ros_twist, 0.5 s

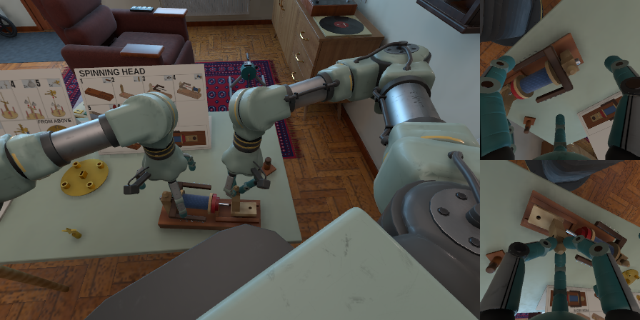R 352 -199 914, -5 21 -98, 59 80 14, 13, tips 0 -13 146, 12 7 146, -13 8 146. L 435 -59 927, 4 6 -100, 56 82 7, 138, tips 0 77 147, 67 -39 147, -67 -38 146. Base. Head -32 52. Camera 90 -43 1430, 52 -33 -79, -54 -84 0

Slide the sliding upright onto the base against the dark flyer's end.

right_twist: {linear: {x: 0.000, y: 0.006, z: 0.001}, angular: {x: 0.00, y: 0.00, z: 0.00}}
right_gripper: {position: 0.000}
right_thumb: {thumb_x: 0.000, thumb_y: 0.000, thumb_z: 0.000}
right_index: {index_x: 0.000, index_y: 0.003, index_z: 0.001}
right_middle: {middle_x: -0.001, middle_y: -0.003, middle_z: 0.000}
left_twist: {linear: {x: 0.001, y: 0.003, z: -0.001}, angular: {x: 0.00, y: 0.00, z: 0.00}}
left_gripper: {position: 0.138}
left_thumb: {thumb_x: 0.000, thumb_y: 0.000, thumb_z: 0.000}
left_index: {index_x: 0.000, index_y: 0.000, index_z: 0.000}
left_middle: {middle_x: 0.000, middle_y: 0.000, middle_z: 0.000}
cmd_vel: {linear: {x: 0.000, y: 0.000}, angular: {z: 0.000}}
head: {pan: 0.00, tilt: 0.00}
